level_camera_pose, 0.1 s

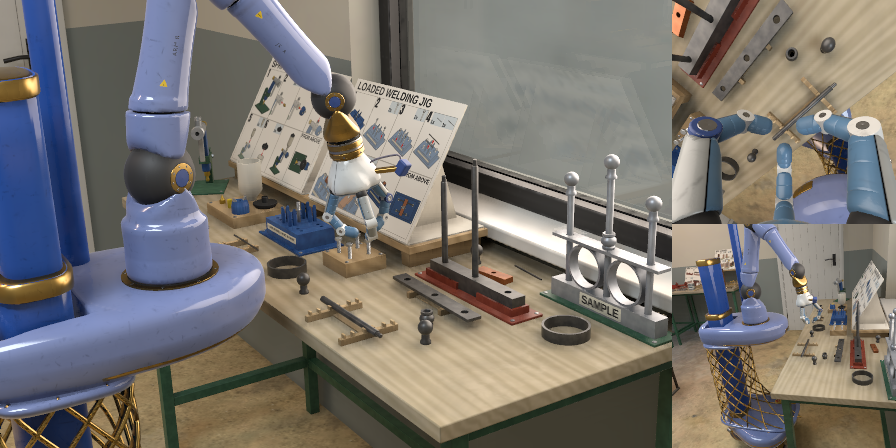R 28 548 1609, 19 98 6, -72 18 -67, 30, tips 0 -23 133, 20 12 133, -20 12 133. Base. Camera 710, -2 31 95, 100 5 0
R507637652519598506428518433030t500500500i500500500m500500500 B500500500

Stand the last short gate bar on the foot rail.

R501639646505600500417505445030i500499500
